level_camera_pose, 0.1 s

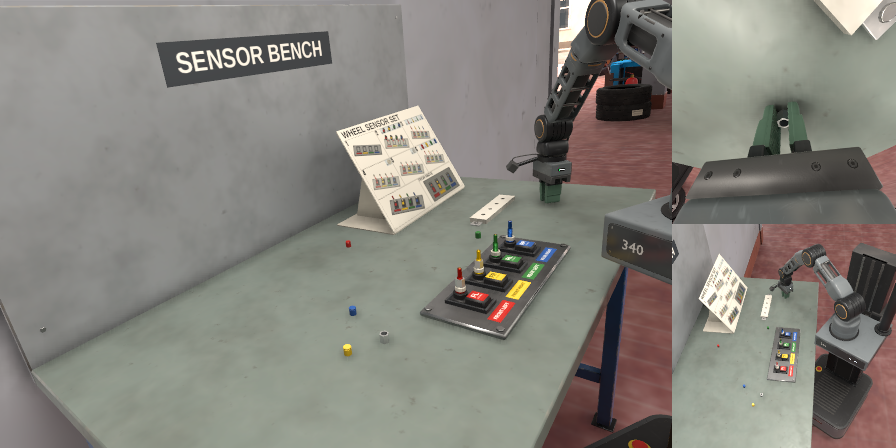R 530 419 1154, -1 100 0, -9 0 100, 13. Base. Camera 435, -4 34 94, 99 13 0
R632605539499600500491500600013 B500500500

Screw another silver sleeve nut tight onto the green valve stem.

R632604539499600500491500600000
